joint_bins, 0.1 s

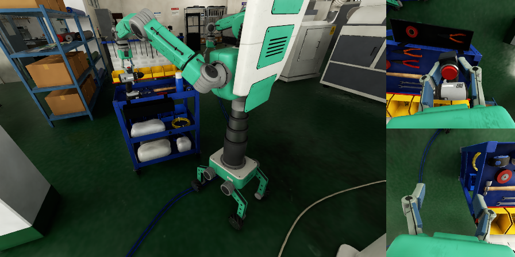R joints 141 31 41 94 133 75 -107, 522 -271 286, 0 1 -100, 57 82 1, 90. L joints 133 21 17 59 -28 -79 1, 632 404 287, 0 1 -100, 4 100 1, 30. Torso joints 245. Base. Camera -495 810 555, 64 -53 -56, -66 -75 -3

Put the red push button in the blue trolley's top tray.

128 128 128 128 128 128 128 197 128 128 128 128 128 128 128 45 128 131 113 120
